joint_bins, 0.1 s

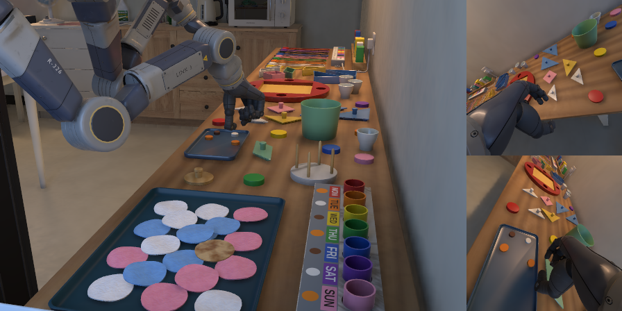R joints -40 43 -19 66 19 -70 -10, 409 257 47, 0 -1 -100, 39 92 -1, 15, tips 17 26 106, 18 68 108, 6 43 74, -10 40 66, -21 39 59. L joints 96 32 -23 107 43 -106 -30, 261 553 142, 0 0 -100, -94 -34 0, 45, tips 16 -17 124, 24 -77 126, 6 -77 125, -10 -41 66, -21 -39 59. Torso joints 545. Base. Camera 621 -814 384, -19 92 -35, 98 21 -1

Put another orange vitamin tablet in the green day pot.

128 129 127 122 135 131 117 41 128 128 128 128 128 128 128 128 128 128 128 128 128 128 128 128 128 128 128 128 128 128 118 128 128 128 128 128 128 128 128 128 128 128 128 128 128 128 128 128 128 128
